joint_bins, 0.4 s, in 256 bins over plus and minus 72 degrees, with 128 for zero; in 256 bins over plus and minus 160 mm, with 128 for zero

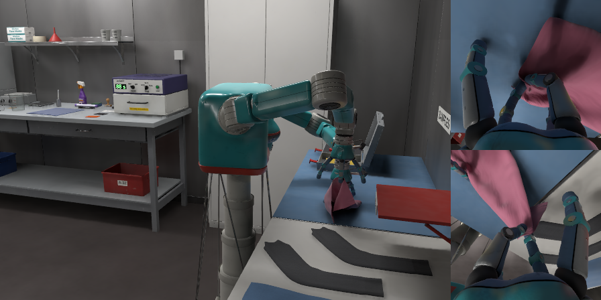R joints 102 53 -101 117 -81 65 -2, 384 -158 163, -1 0 -100, -15 -99 0, 0, tips 0 -6 125, 75 0 122, 0 4 127, -75 0 122. L joints 61 25 -72 92 -116 87 27, 408 65 10, 0 1 -100, 65 -76 -1, 0, tips 0 7 120, 78 0 121, 0 -6 118, -81 0 120. Torso joints 504. Base. Camera 232 -1601 628, -17 95 -25, 98 17 -1

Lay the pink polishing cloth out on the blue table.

128 128 128 128 128 128 128 0 128 128 128 128 128 128 128 128 128 128 128 128 129 129 129 130 129 130 129 1 128 127 128 126 128 128 128 129 128 128 128 128 128 128 128 128
